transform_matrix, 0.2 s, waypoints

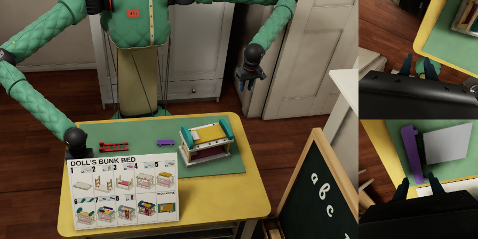R 812 -396 58, 0 0 -100, 12 99 0, 50. L 633 415 232, 0 0 -100, 7 -100 0, 31. Base. Camera 1832 -283 1360, -67 21 -71, 26 97 4
right matrix: -0.993 0.120 0.000 0.812 0.120 0.993 0.000 -0.396 0.000 0.000 -1.000 0.058; gripper: 0.050
left matrix: 0.997 0.071 -0.004 0.633 0.071 -0.997 -0.005 0.415 -0.004 0.004 -1.000 0.232; gripper: 0.031
base: 0.000 0.000 0.000

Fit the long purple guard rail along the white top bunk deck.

right matrix: -0.994 0.114 -0.005 0.812 0.114 0.994 0.002 -0.397 0.005 0.002 -1.000 0.030
left matrix: 0.998 0.063 0.001 0.634 0.063 -0.998 -0.004 0.416 0.000 0.004 -1.000 0.231
